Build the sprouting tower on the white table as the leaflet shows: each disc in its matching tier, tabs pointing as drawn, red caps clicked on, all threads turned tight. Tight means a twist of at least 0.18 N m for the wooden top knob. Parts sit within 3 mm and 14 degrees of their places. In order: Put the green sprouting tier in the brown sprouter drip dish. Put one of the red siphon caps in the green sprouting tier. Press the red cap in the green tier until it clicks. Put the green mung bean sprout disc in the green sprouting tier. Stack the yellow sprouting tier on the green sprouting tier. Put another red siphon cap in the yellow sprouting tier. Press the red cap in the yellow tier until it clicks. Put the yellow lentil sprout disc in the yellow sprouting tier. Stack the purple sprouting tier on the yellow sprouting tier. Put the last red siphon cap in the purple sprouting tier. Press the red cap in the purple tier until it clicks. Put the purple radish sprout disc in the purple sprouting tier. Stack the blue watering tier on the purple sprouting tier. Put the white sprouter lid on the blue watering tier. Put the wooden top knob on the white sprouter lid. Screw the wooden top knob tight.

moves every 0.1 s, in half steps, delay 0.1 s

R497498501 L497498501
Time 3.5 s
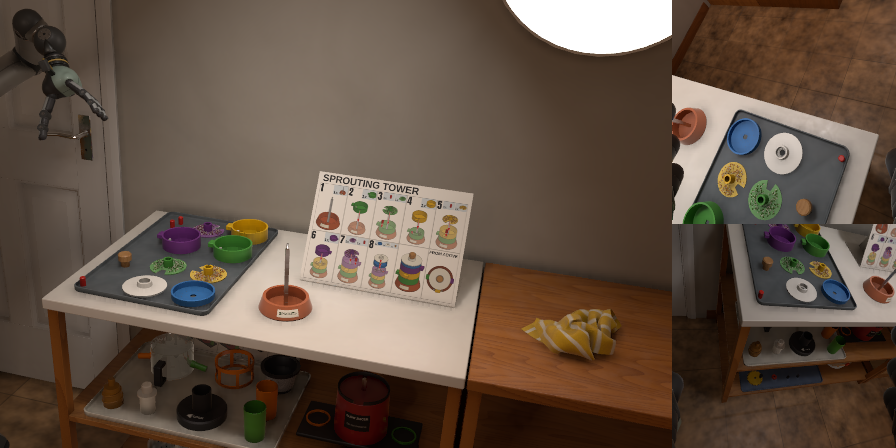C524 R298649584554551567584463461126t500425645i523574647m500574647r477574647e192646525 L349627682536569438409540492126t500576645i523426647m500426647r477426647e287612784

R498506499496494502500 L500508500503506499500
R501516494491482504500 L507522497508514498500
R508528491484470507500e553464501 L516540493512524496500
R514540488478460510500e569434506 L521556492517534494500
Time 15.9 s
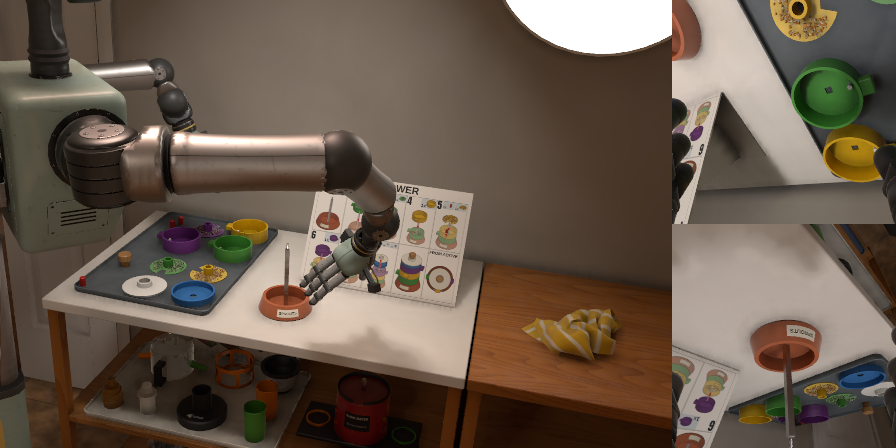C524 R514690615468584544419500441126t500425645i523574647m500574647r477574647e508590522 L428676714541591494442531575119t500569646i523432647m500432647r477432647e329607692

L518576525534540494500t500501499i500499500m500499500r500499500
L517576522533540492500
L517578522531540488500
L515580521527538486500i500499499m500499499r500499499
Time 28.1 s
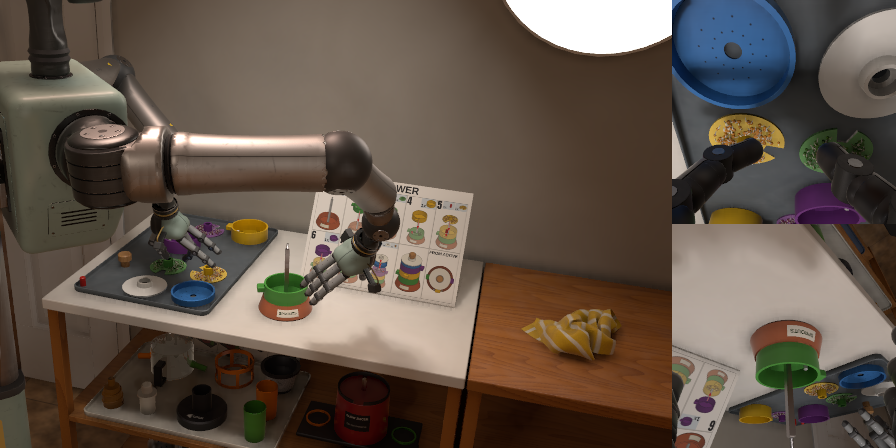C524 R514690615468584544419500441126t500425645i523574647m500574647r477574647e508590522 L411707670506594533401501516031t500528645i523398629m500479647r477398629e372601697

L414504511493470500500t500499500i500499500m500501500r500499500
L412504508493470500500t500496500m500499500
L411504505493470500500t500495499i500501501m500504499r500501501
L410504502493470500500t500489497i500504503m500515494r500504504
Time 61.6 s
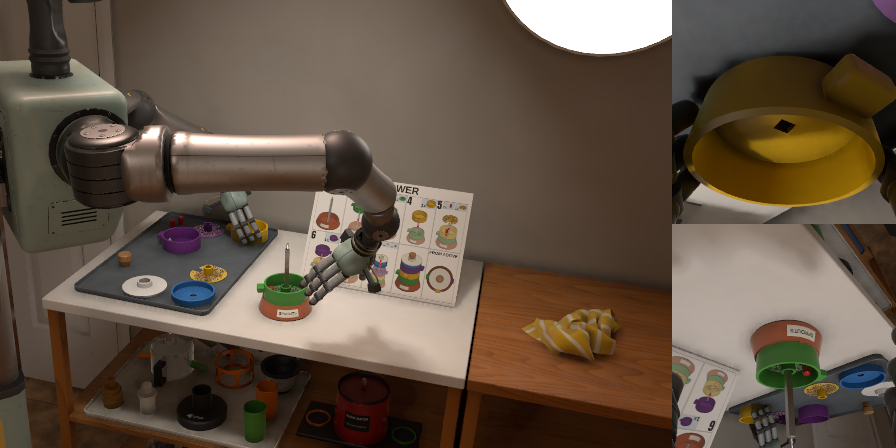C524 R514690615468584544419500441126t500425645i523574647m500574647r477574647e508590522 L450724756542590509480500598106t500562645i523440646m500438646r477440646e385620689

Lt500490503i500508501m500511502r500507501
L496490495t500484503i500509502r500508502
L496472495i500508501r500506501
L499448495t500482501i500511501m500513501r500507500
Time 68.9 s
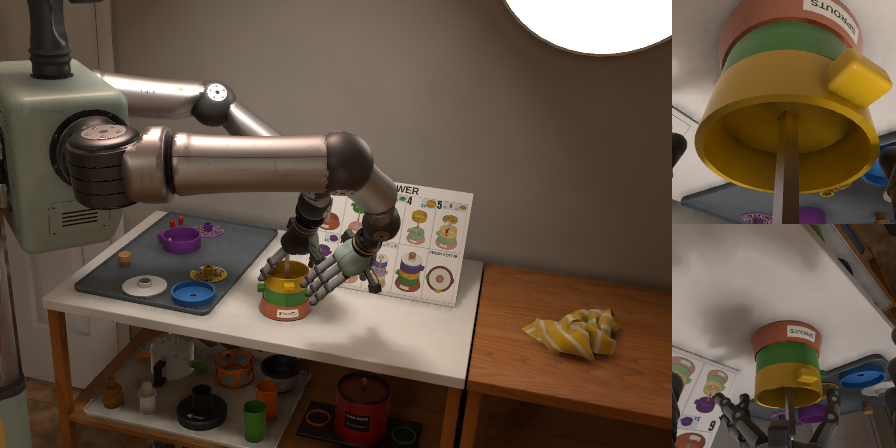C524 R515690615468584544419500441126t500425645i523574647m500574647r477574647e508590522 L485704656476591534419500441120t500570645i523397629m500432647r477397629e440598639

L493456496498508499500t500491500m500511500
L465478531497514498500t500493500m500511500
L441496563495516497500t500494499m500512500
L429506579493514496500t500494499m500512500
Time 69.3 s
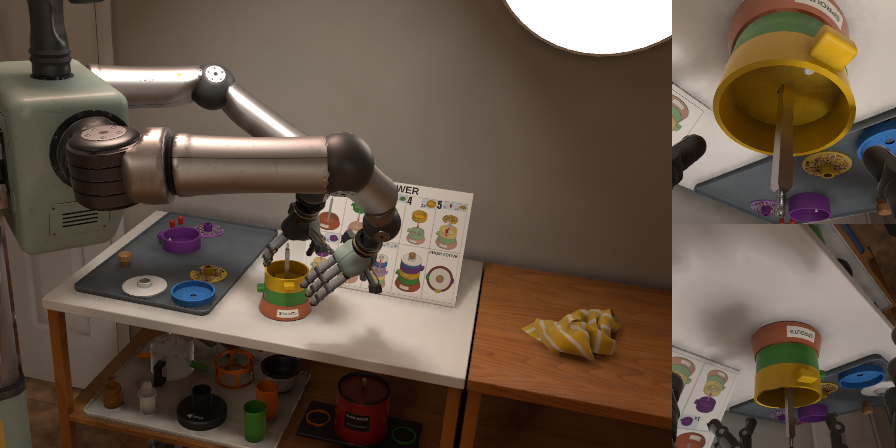C524 R515690614468584544419500441126t500425645i523574647m500574647r477574647e508590522 L484695655478591534416500446097t500560645i523397629m500444646r477397629e438590645

L428510581493514496500t500493499m500512500e443478592
L429508579494514499500t500492500m500512500e440480581
L429508579494514499500t500492500m500512500e433494581
L430510577494514499500t500491500m500512500e423508582
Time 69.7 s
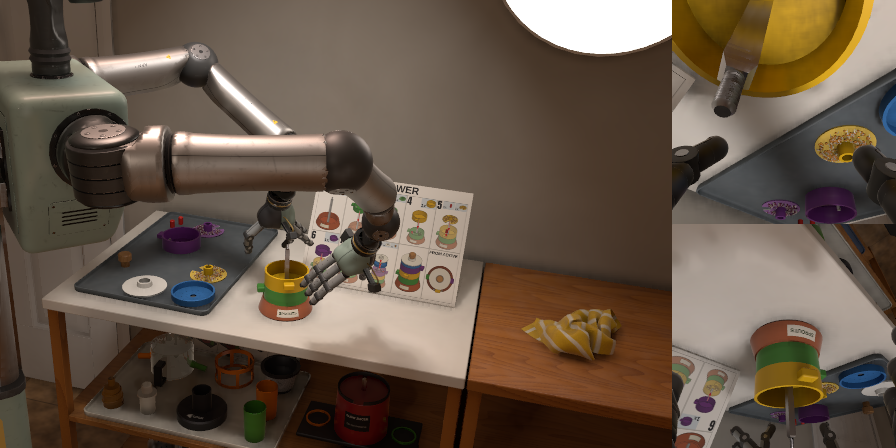C524 R514690615468584544419500441126t500425645i523574647m500574647r477574647e508590522 L470697673484593532410500455076t500553645i523397629m500458646r477397629e425584666

L429512579494516499500t500491500m500512500e415520580
L427512582495516497500t500491500m500512500e410516572
L430510582495514497500t500491500m500511500e409518562
L431508580496514500500t500490500m500505500e403526556
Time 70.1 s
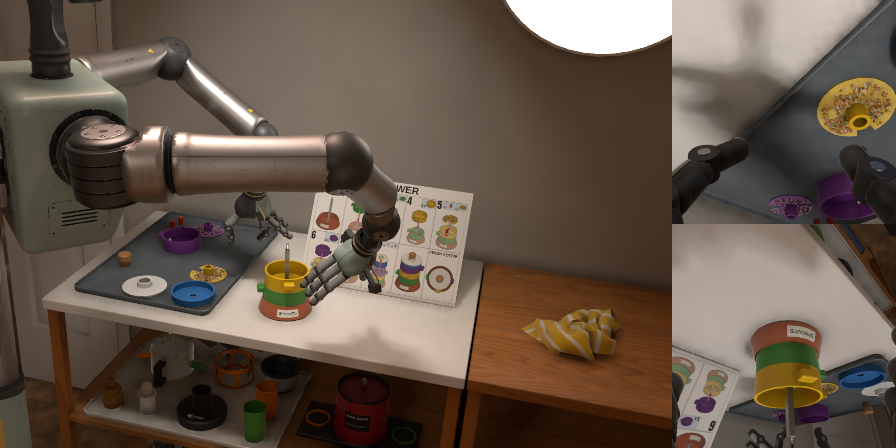C524 R514690615468584544419500441126t500425645i523574647m500574647r477574647e508590522 L455700690489595530406500466054t500544645i523397629m500472647r477397629e406586683

L429508579496514500500t500489500m500504500e404528547
L429510579496514500500t500488500e404532540
L432510578494514499500t500488500
L431508580494516499500t500498499m500503499e414516523
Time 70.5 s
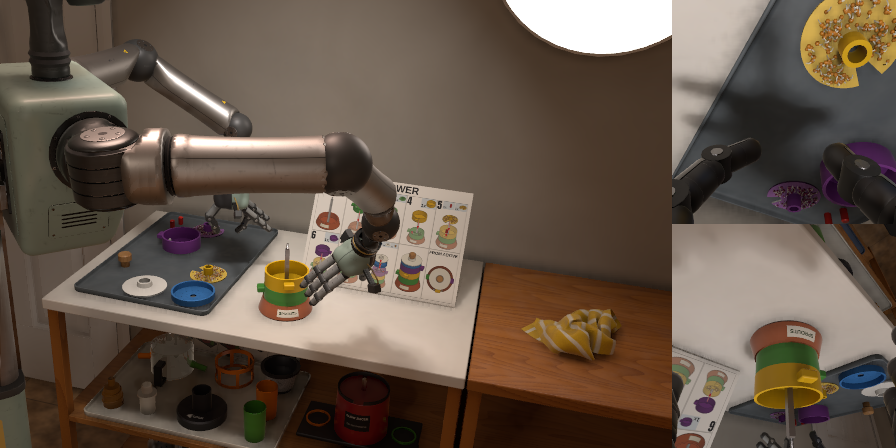C524 R514690615468584544419500441126t500425645i523574647m500574647r477574647e508590522 L441702707493596527403500476036t500533645i523397629m500478647r477397629e384591694

L432510578496516500500t500493498i500502502m500513496r500502502e421518516
L431508580496514500500t500498500i500500499m500500501r500500499e434514509
L433508577496514500500t500496500m500497501e443504506
L432508578494514499500t500497501i500499499r500499499
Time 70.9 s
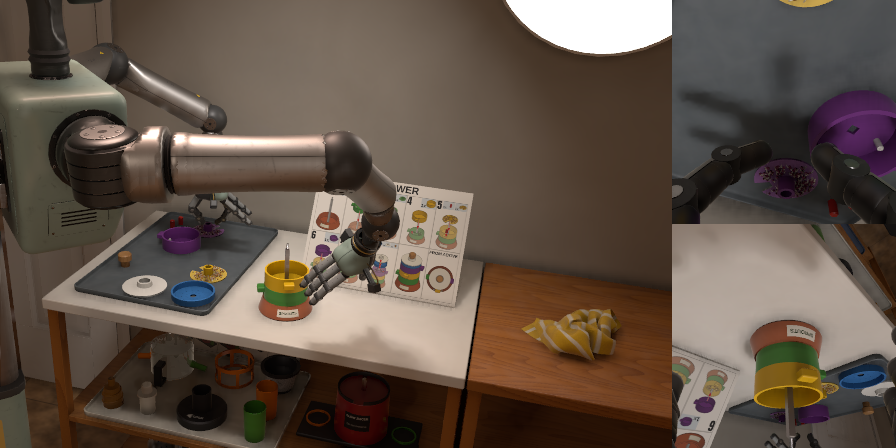C524 R514690615468584544419500441126t500425645i523574647m500574647r477574647e508590522 L426704725497597524401500487022t500526644i523398630m500486645r477399630e366594698

L435508578494514499500t500499500m500501499e456518499
L432508578496516500500t500494498i500499499m500513495r500499499
L429510579496516500500t500498500i500497497m500499500r500497497
L435510578496514500500t500497500i500498498m500503500r500498498
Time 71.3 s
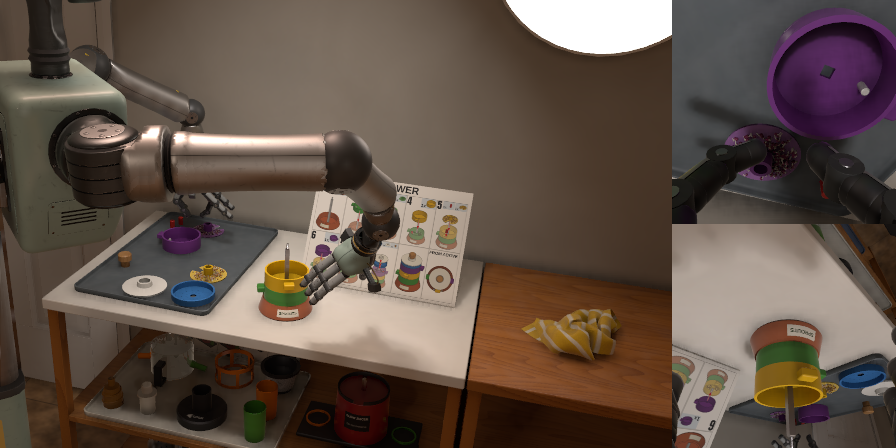C524 R514690615468584544419500441126t500425645i523574647m500574647r477574647e508590522 L411707743500598520400500498022t500523644i523400632m500484645r477400632e356596698

L435508578496514500500t500501501i500496496m500492503r500496496
L436508576496516500500
L440516569497514501500i500497497r500497498
L454526554497510501500i500498498
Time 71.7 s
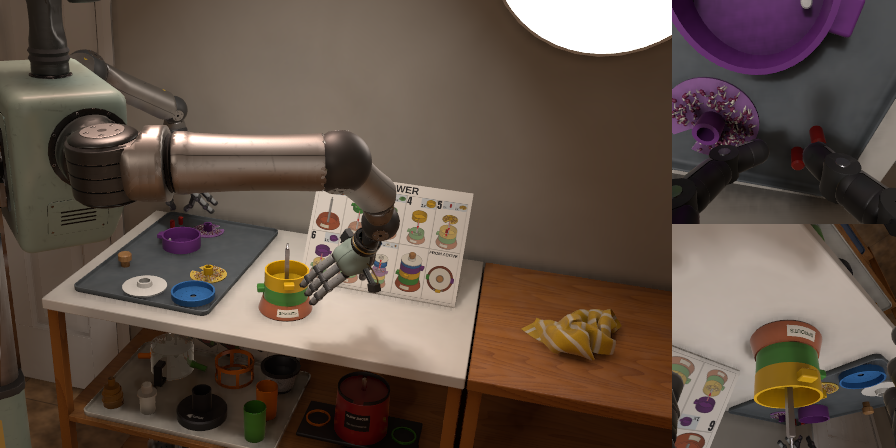C524 R514690615468584544419500441126t500425645i523574647m500574647r477574647e508590522 L397710760502599515400500510022t500522644i523401632m500482646r477401632e355600698

L472528532r500496496
L487526513500502500500r500498498
L496514500502502501500i500497498
L498504496
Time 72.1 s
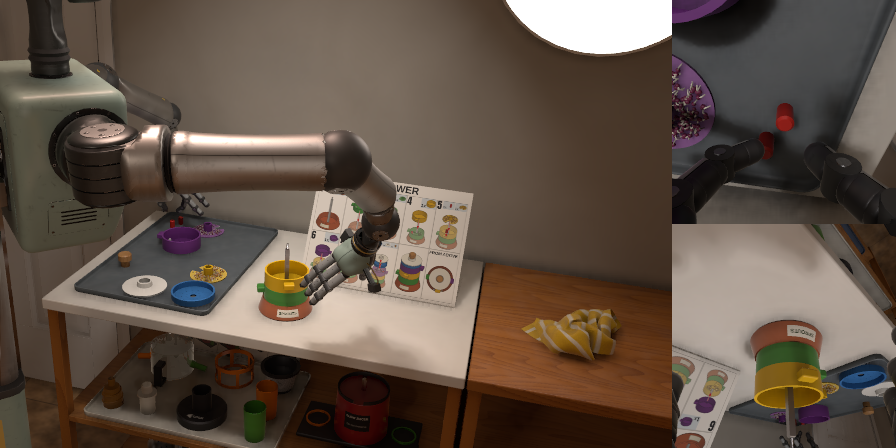C524 R514690615468584544419500441126t500425645i523574647m500574647r477574647e508590522 L390716769503599513401501515024t500522645i523402633m500480647r477398630e362607697

Li500496496
Li500497497
hold
hold
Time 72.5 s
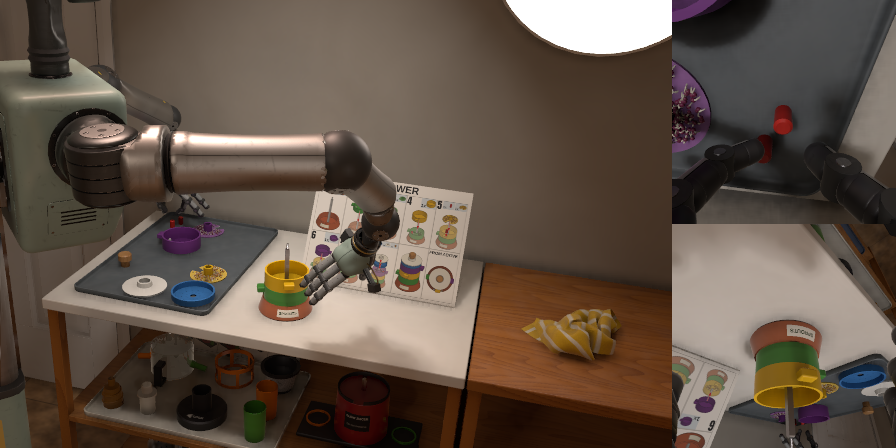C524 R514690615468584544419500441126t500425645i523574647m500574647r477574647e508590522 L390717769502599514401500515024t500522645i523399631m500480647r477398629e363607697

L501496494
L502494492
hold
hold
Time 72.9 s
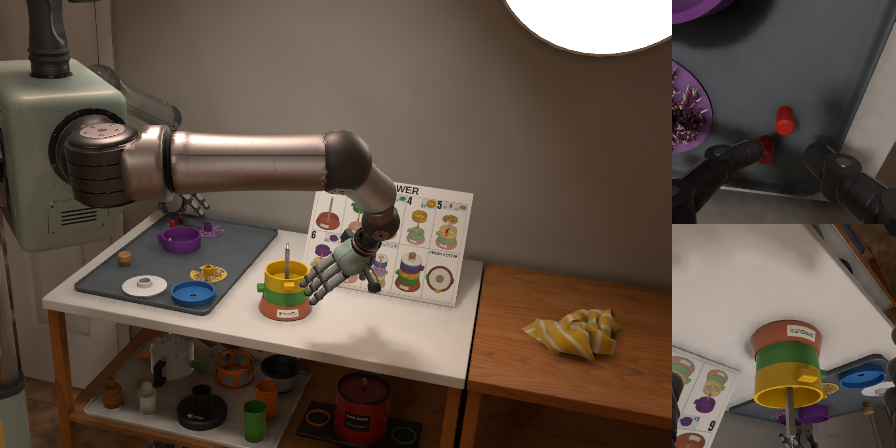C524 R514690615468584544419500441126t500425645i523574647m500574647r477574647e508590522 L391717768502599514401500515024t500522645i523398629m500480647r477398629e363607697

L499496495
hold
L500498496
L498514499
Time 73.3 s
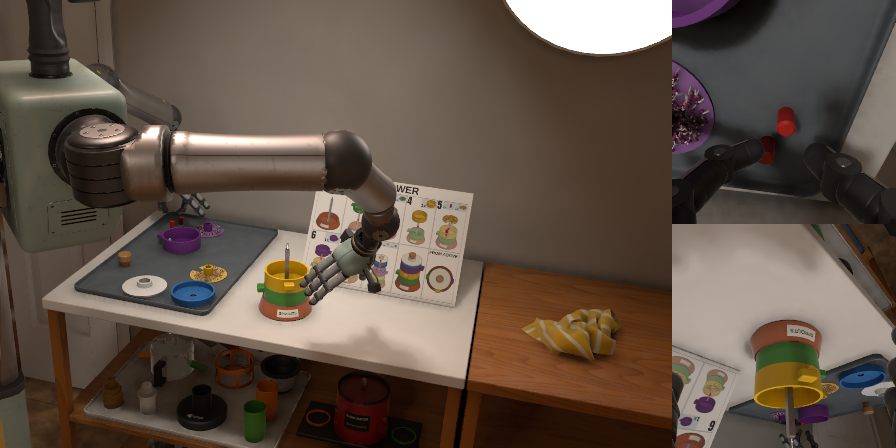C524 R514690615468584544419500441126t500425645i523574647m500574647r477574647e508590522 L391717768502599514401500515024t500522645i523398629m500480647r477398629e362607697

L499530502
L498536499
L498530499
L498516496
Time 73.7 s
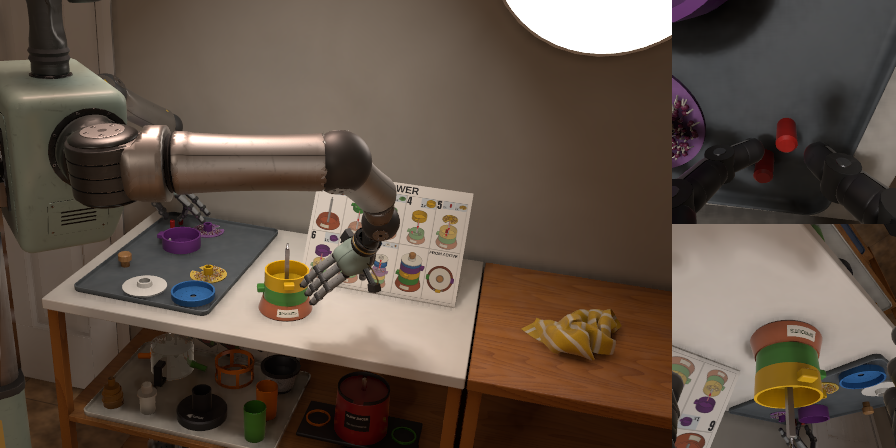C524 R514690615468584544419500441126t500425645i523574647m500574647r477574647e508590522 L391723769502599514401500515024t500522645i523398629m500480647r477398629e367612695

hold
hold
hold
L499496497
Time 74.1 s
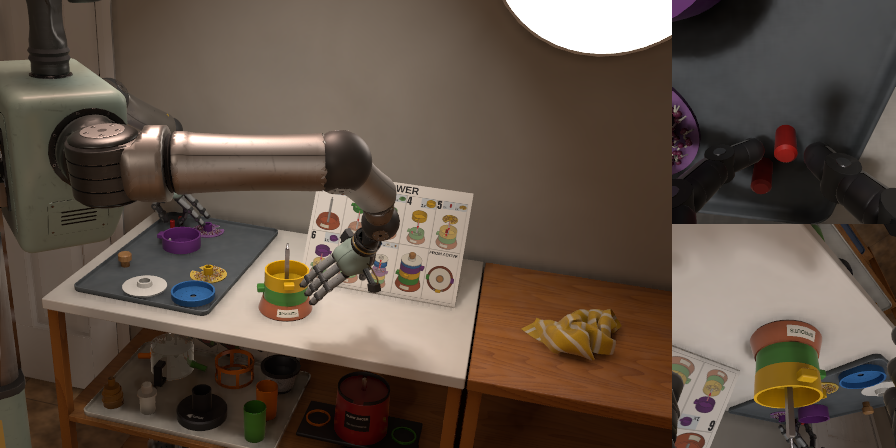C524 R514690615468584544419500441126t500425645i523574647m500574647r477574647e508590522 L391725769502599514401500515024t500522645i523398629m500480647r477398629e368615695

hold
Lt500498500m500504500
Lt500496500m500505500
Lm500506500
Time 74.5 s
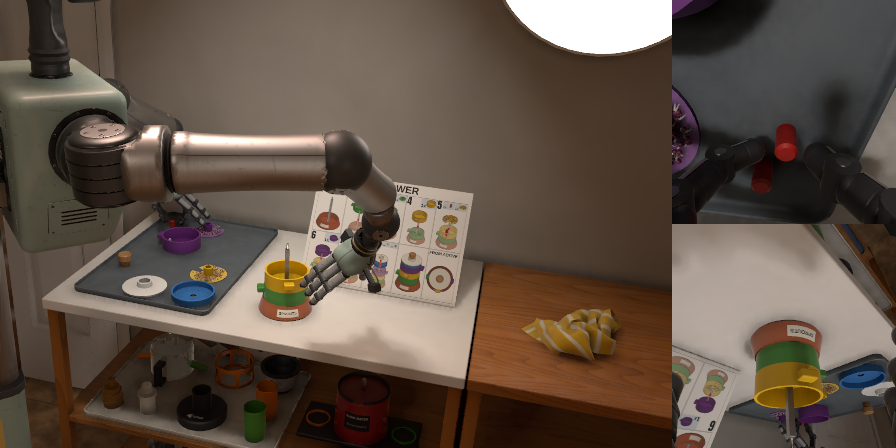C524 R514690615468584544419500441126t500425645i523574647m500574647r477574647e508590522 L391725769502599514401500515022t500521645i523398629m500481647r477398629e368615695

Lt500496501m500505500
Lt500496501m500504500
Lt500496500
Lt500497499i500500501m500506498r500501501
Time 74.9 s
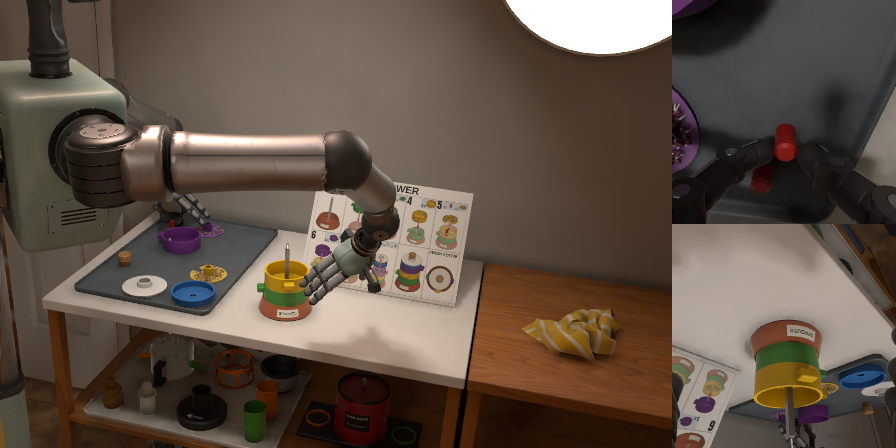C524 R514690615468584544419500441126t500425645i523574647m500574647r477574647e508590522 L391725769502599514401500515013t500517645i523398629m500486647r477398629e368615695

Lt500495498i500505504m500510496r500506505
L499494495i500506505m500510496
L499488495t500494498i500509507r500506505
L499476495i500505504m500509497r500506505
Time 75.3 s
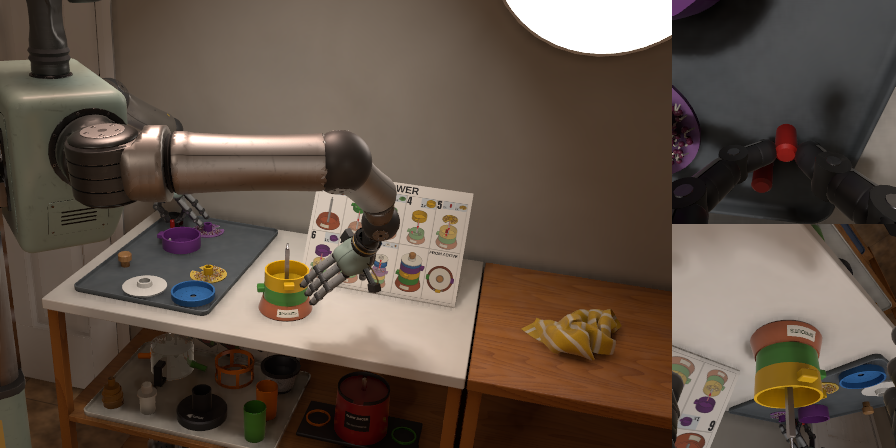C524 R514690615468584544419500441126t500425645i523574647m500574647r477574647e508590522 L391724769502599514401500515010t500516645i523405636m500488646r477402633e368615695

L499460495i500502502r500506505
L509448482500498500500r500507505
L526442457
L546442432500496500500t500495498m500508497r500502501
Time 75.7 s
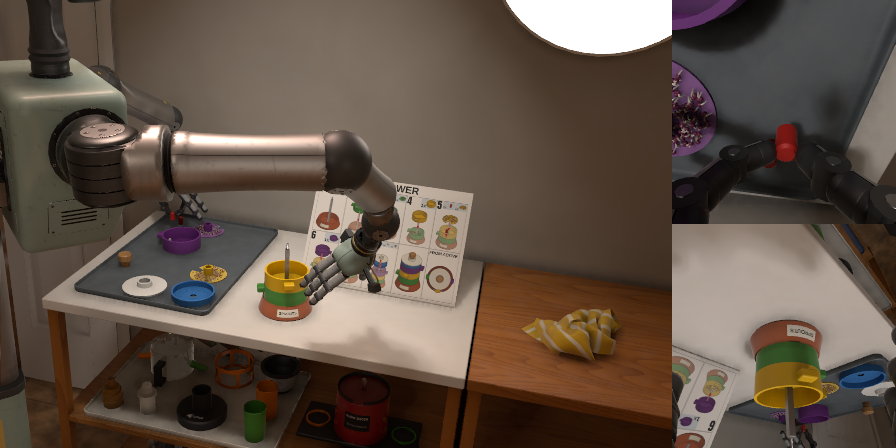C524 R514690615468584544419500441126t500425645i523574647m500574647r477574647e508590522 L392716767502599514401500514010t500516645i523409639m500488647r477409639e363608697

L560452412500494500500i500501500r500502501
L568462401498494499500t500496498i500501500m500507497r500502501
L570466402498494499500e501482503
L573466401500494500500i500503502r500502501e515480502
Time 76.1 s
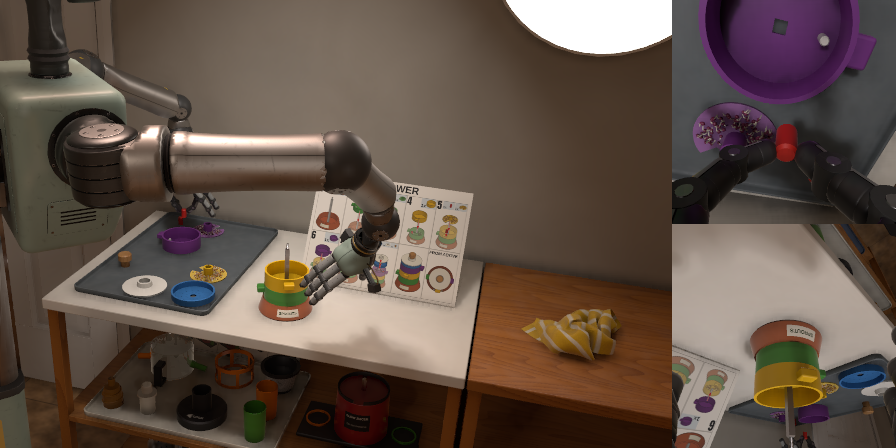C524 R514690615468584544419500441126t500425645i523574647m500574647r477574647e508590522 L406706748502599514401500510010t500516645i523411639m500488647r477412640e353599698

L572466399499494502500t500494498i500505503m500509497r500502501
L571466400500492500500i500506503r500503502
L571466400500492500500r500504502
L569464399498494499500i500505502m500510496r500505502
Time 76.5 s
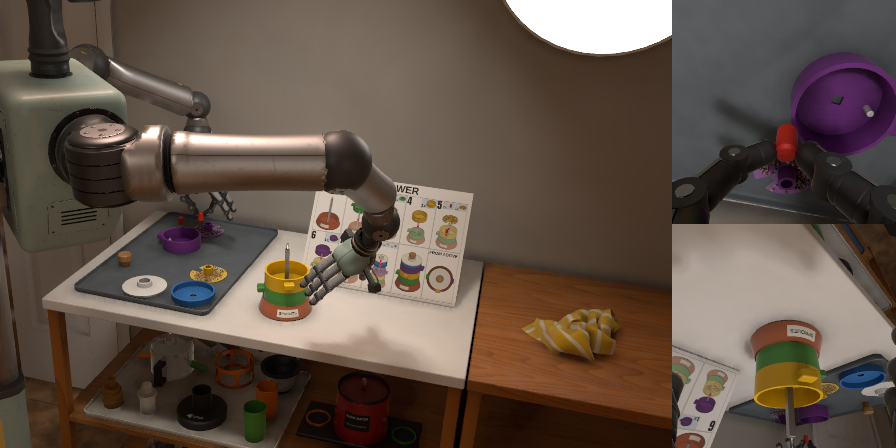C524 R514690615468584544419500441126t500425645i523574647m500574647r477574647e508590522 L421700728501599515400500505010t500516645i523416642m500488647r477414642e356596698

L571464400498494499500i500505502e561486499
L571466400500494500500m500509496r500504502
L571466400500494500500
L571466400499494502500e585474486
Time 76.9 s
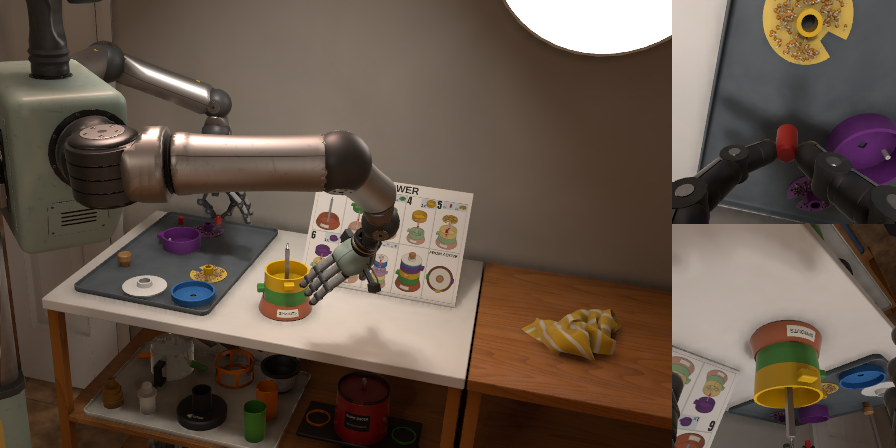C524 R514690615468584544419500441126t500425645i523574647m500574647r477574647e508590522 L437692707501599515400500500010t500516645i523421644m500488646r477420644e366593698

L571466400499494502500e598452477
L571464400500492500500e600454469
L568466401500492500500e594460463
L571464400498494499500e599454452
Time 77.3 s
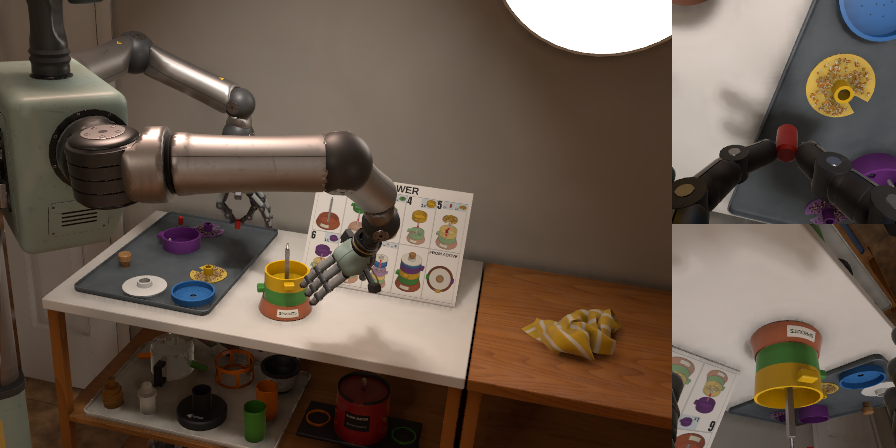C524 R514690615468584544419500441126t500425645i523574647m500574647r477574647e508590522 L452685686499599514400500495010t500516645i523421644m500488646r477421645e385586693

L570466402498494499500e596458445
L570470402500494500500e594464437
L570482402500494500500i500501501m500510496r500501500e593474430
L570500402500494500500e591496426
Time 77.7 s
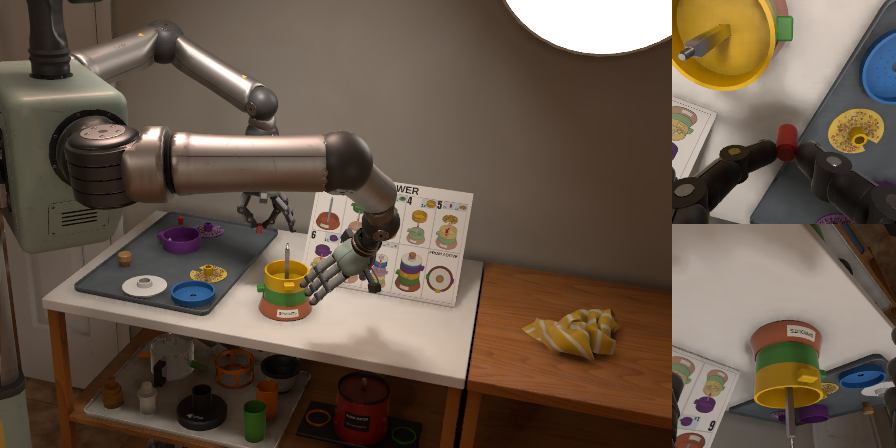C524 R514690615468584544419500441126t500425645i523574647m500574647r477574647e508590522 L468679664499599514400500491010t500516645i523421644m500488646r477421645e405576682

L567524407498492499500e585524428
L560550419498494499500
L551566442501496498500
L534566471501496498500
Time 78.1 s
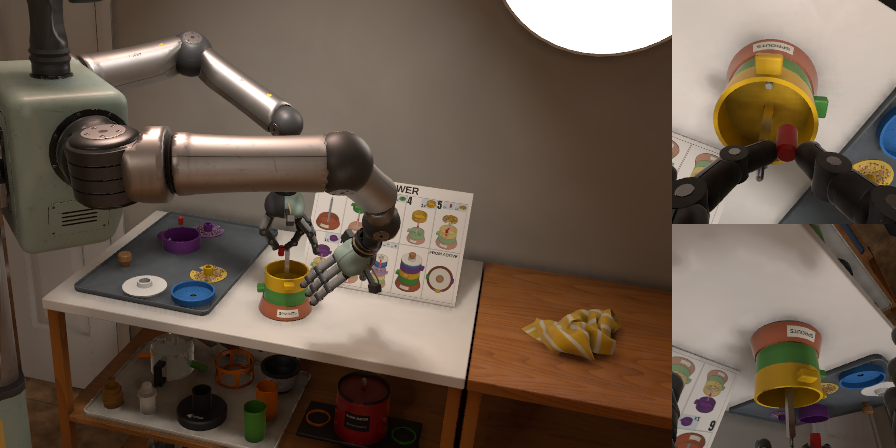C524 R515690615468584544419500441126t500425645i523574647m500574647r477574647e508590522 L482686646497599513401499486010t500516645i523422645m500489646r477422645e423579667

L512546507
L497524524
L494508518
hold
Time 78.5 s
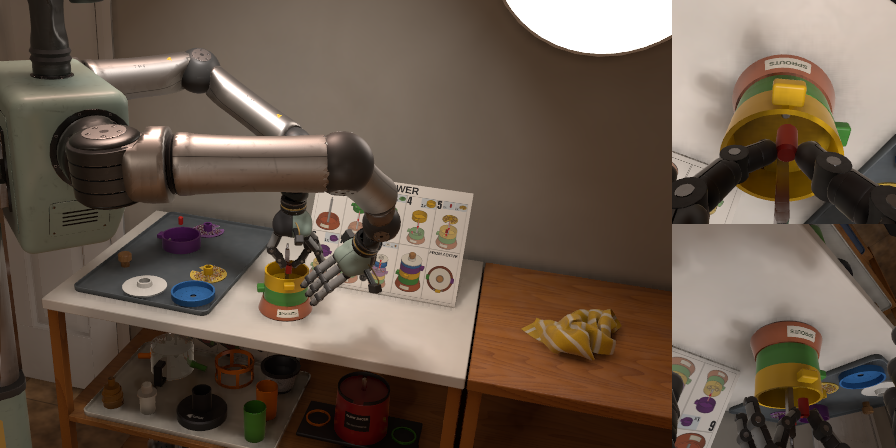C524 R515690615468584544419500441126t500425645i523574647m500574647r477574647e508590522 L486695646497599514401500484010t500516645i523422645m500489646r477422645e428587662

hold
hold
hold
hold
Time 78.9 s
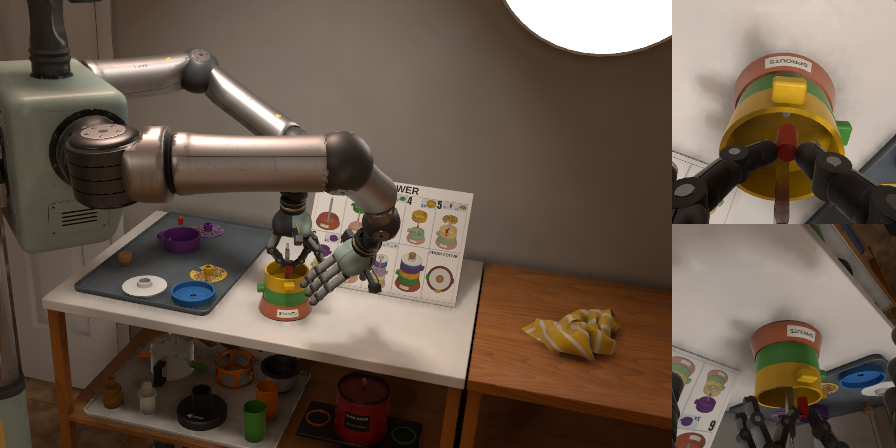C524 R515690615468584544419500441126t500425645i523574647m500574647r477574647e508590522 L486696646498599514401500484010t500516645i523422645m500489646r477422645e428588663

L495500504
hold
hold
L496498500
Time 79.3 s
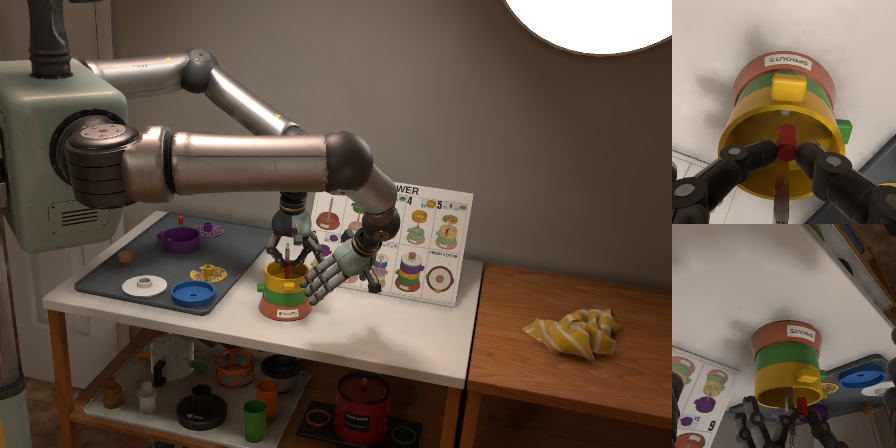C524 R514690615468584544419500441126t500425645i523574647m500574647r477574647e508590522 L485696647498599514401500484010t500516645i523422645m500489646r477422645e428588663

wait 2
L497508501502502497500
L497520501502504492500
L496524502
L496522502
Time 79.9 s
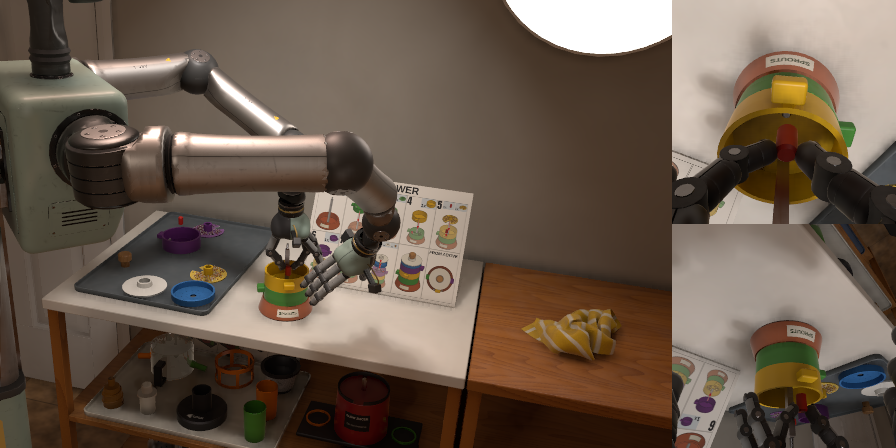C524 R515690615468584544419500441126t500425645i523574647m500574647r477574647e508590522 L485698647501599515401503486010t500516645i523422645m500489646r477422645e427589664

L497520501
L498518499501500498500
L498510499
L497502501
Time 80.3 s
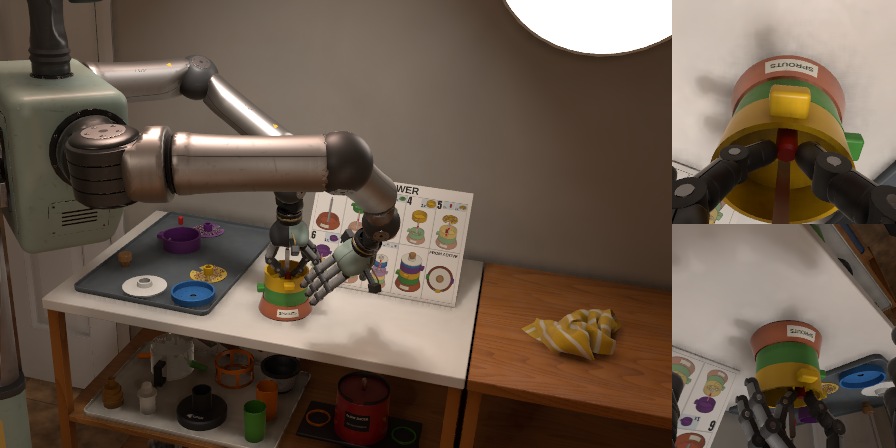C524 R515690615468584544419500441126t500425645i523574647m500574647r477574647e508590522 L485703647502599515401504486010t500516645i523422645m500489646r477422645e427592664

hold
hold
L497500498e506496494
hold
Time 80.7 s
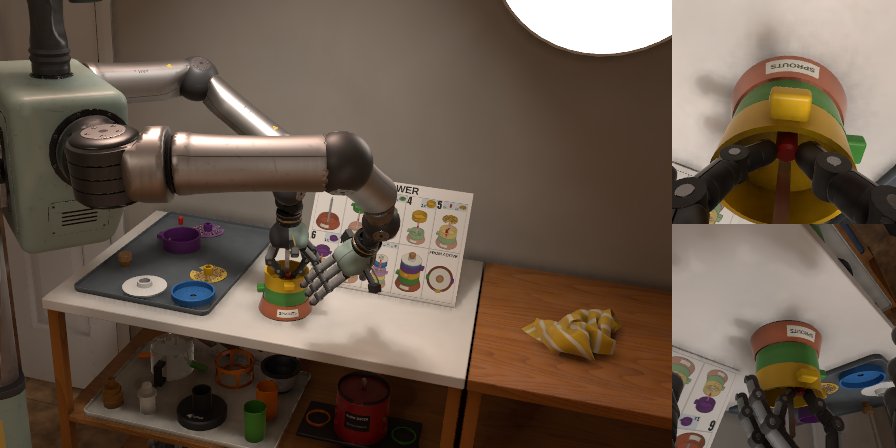C524 R514690615468584544419500441126t500425645i523574647m500574647r477574647e508590522 L485703647502599515401504486010t500516645i523422645m500489646r477422645e427592664

L498500499
hold
L497502501
L497504501
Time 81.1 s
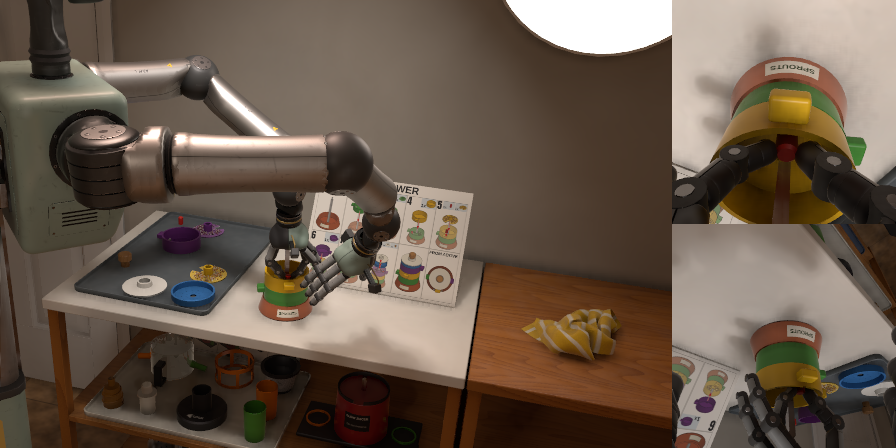C524 R515690615468584544419500441126t500425645i523574647m500574647r477574647e508590522 L485704647502599515401504486010t500516645i523422645m500489646r477422645e428592664

L497504501
L498502499
hold
L496500500
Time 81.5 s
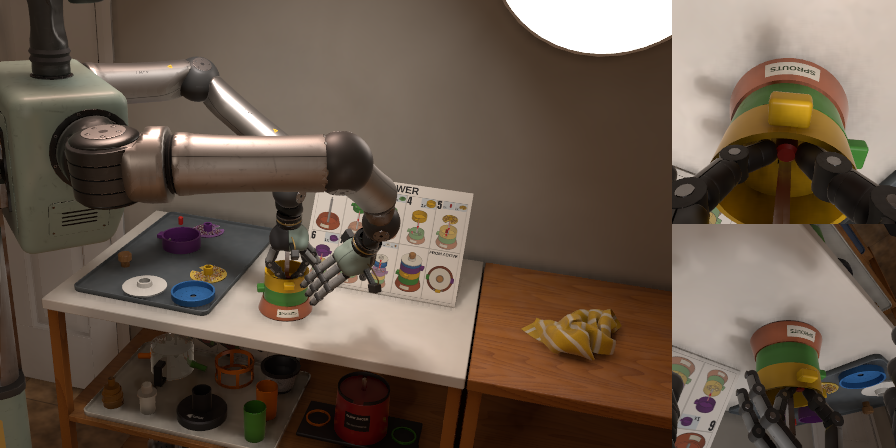C524 R515690615468584544419500441126t500425645i523574647m500574647r477574647e508590522 L485705647502599515401504486010t500516645i523422645m500489646r477422645e428592663

hold
hold
Lt500495498m500507497
Lt500498499m500503499
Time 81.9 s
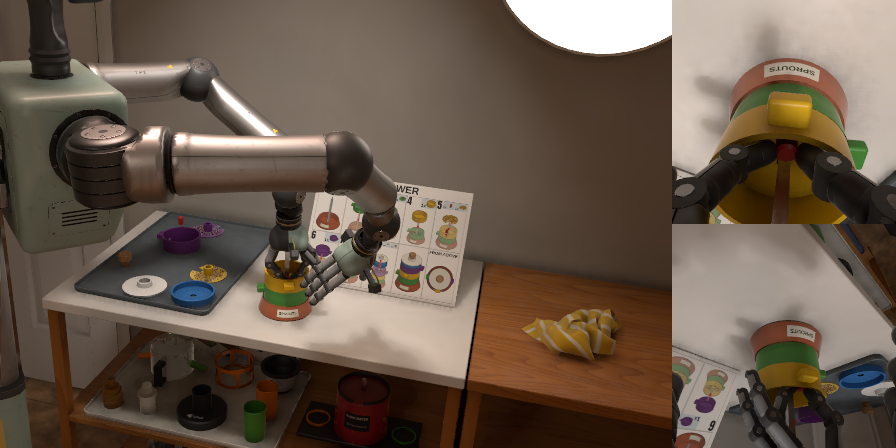C524 R514690615468584544419500441126t500425645i523574647m500574647r477574647e508590522 L485705647502599515401504486010t500516645i523422645m500488646r477422645e428592663

Lt500501500m500499500
hold
Lt500501500m500499500
Lt500501500
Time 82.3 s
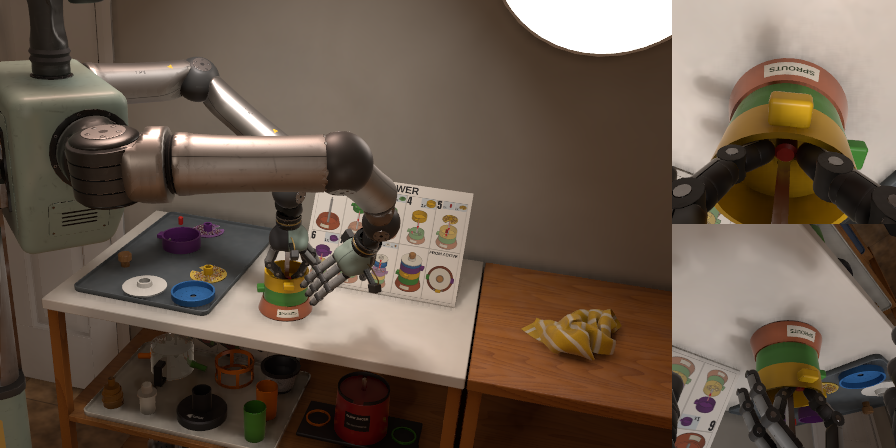C524 R514690615468584544419500441126t500425645i523574647m500574647r477574647e508590522 L485705647502599515401504486013t500517645i523422645m500487647r477422645e428592663

Lt500503500m500498500
Lt500504500
hold
Lt500502500
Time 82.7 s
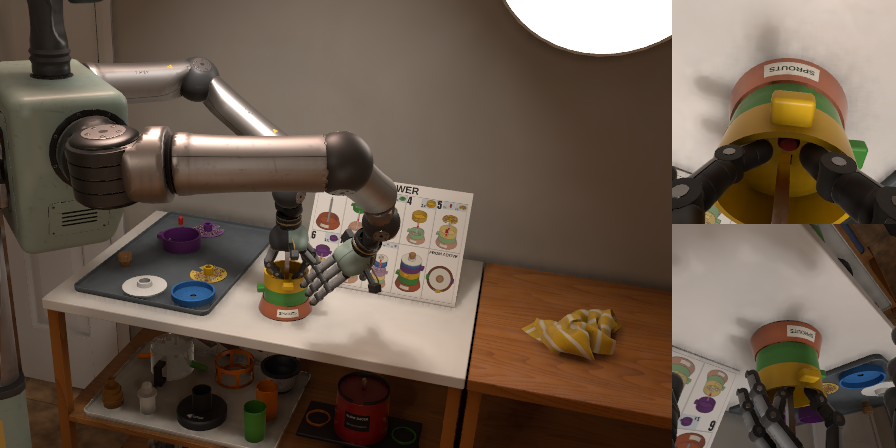C524 R514690615468584544419500441126t500425645i523574647m500574647r477574647e508590522 L485705647502599515401504486017t500520645i523422645m500485647r477422645e428592663

L498496499
L496488500
L496480500
L496484500t500499500i500492496m500498500r500492496
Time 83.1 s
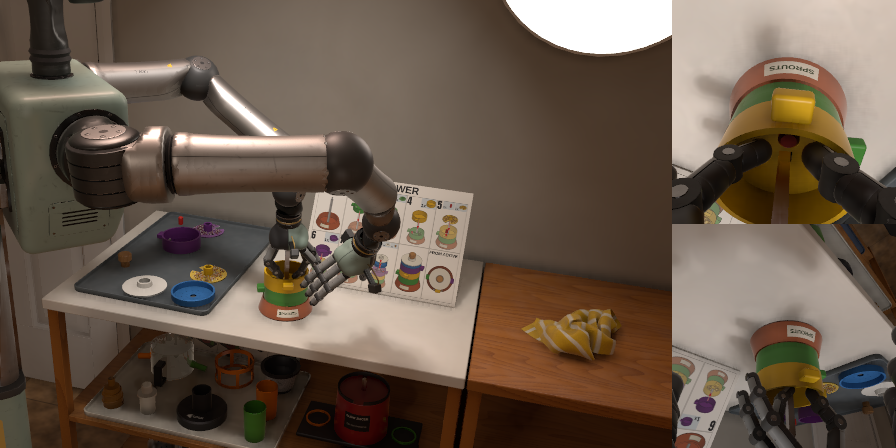C524 R515690615468584544419500441126t500425645i523574647m500574647r477574647e508590522 L485703647502599515401504486018t500521645i523422645m500485647r477422645e428592664

Li500485491r500486492
Li500484490r500486492
Li500485490r500487491
Li500487491m500503500r500486490
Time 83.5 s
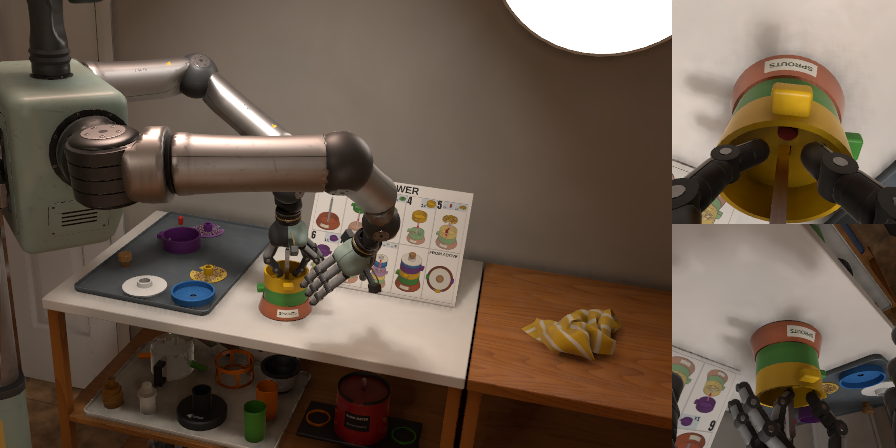C524 R515690615468584544419500441126t500425645i523574647m500574647r477574647e508590522 L485702647502599515401504486019t500520645i523408637m500483647r477410638e427591664

Lt500496501m500506500
L497500501
L497502501t500495500m500506499
L497502501t500494500m500506500
